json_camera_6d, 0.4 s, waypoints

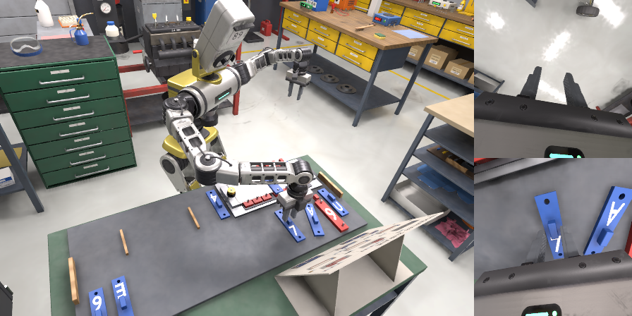R 185 206 1043, -8 77 63, 88 -24 40, 26. L 289 -313 1482, -7 77 63, -79 -43 44, 40. Base. Camera 860, 7 -77 -63
{"right": {"position": [0.185, 0.206, 1.043], "rotation": [-0.461, -0.591, 0.662, 0.884, -0.243, 0.399], "gripper": 0.026}, "left": {"position": [0.289, -0.313, 1.482], "rotation": [-0.614, 0.465, -0.638, -0.786, -0.434, 0.441], "gripper": 0.040}, "base": [0.000, 0.000, 0.000]}

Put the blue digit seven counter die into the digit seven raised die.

{"right": {"position": [0.184, 0.218, 1.054], "rotation": [-0.462, -0.590, 0.662, 0.884, -0.244, 0.399], "gripper": 0.026}, "left": {"position": [0.289, -0.313, 1.482], "rotation": [-0.614, 0.465, -0.638, -0.786, -0.433, 0.441], "gripper": 0.040}, "base": [0.000, 0.000, 0.000]}
